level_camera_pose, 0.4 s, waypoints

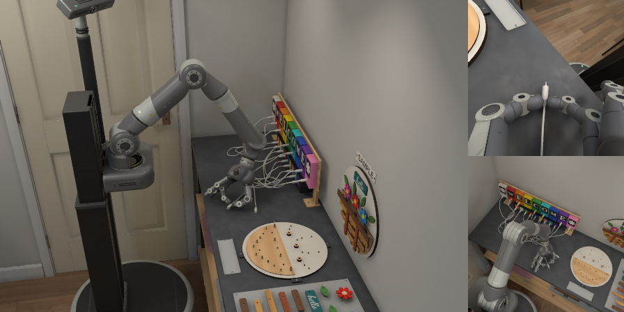R -21 1270 1772, -37 80 -48, -86 -10 50, 4, tips 0 -16 158, 30 108 170, 0 11 160, -30 112 166. Base. Camera 2144, 0 50 86, 100 1 0
R495818693463580452414490550004t500500500i500500500m500500500r500500500 B500500500

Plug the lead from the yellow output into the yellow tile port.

R495814693463580452414490550000t500510494i500490506m500484490r500487508
